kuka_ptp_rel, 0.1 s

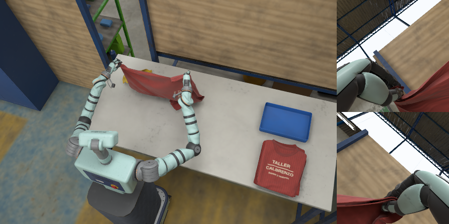R joints 55 46 -15 91 34 -40 42, 675 -244 1359, 86 18 -47, 46 10 88, 0, tips 13 32 106, 18 42 105, 3 39 105. L joints 46 31 -2 91 41 -38 16, 675 237 1299, 86 -23 -46, -45 12 -89, 0, tips 15 -34 103, 17 -48 105, 4 -47 105. Torso joints 356. Base. Camera -408 -667 2877, 45 25 -86, 34 -93 -9

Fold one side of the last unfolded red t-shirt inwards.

R: PTP_REL {A1 2.78, A2 1.00, A3 -0.44, A4 -0.95, A5 2.55, A6 -1.61, A7 -0.17}
R: GRIP(0.2)
L: PTP_REL {A1 2.32, A2 0.95, A3 0.19, A4 0.01, A5 1.15, A6 -2.68, A7 1.51}
L: GRIP(0.0)
SET_torso({t1 -1.1})
